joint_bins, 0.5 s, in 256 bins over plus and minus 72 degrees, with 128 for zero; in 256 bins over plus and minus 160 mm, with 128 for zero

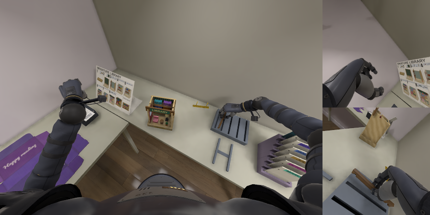R joints 57 58 -82 53 133 -57 -93, 538 -437 83, 1 2 -100, 43 90 2, 4, tips 15 35 125, 21 55 126, 4 53 125, -13 50 122, -27 51 110. L joints 1 37 0 132 -19 -69 49, 529 398 351, 62 35 -70, -61 -35 -71, 28, tips 14 -18 124, 15 -76 126, 6 -44 74, -10 -40 66, -21 -39 60. Torso joints 799. Base. Head 0 52. Camera 126 0 723, 61 0 -79, 0 -100 0

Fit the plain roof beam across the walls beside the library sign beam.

145 141 112 184 93 169 210 0 128 128 128 128 128 128 128 128 128 128 128 128 128 128 128 128 128 128 128 128 128 128 73 128 128 128 128 128 128 128 128 128 128 128 128 128 128 128 128 128 128 128 128 128
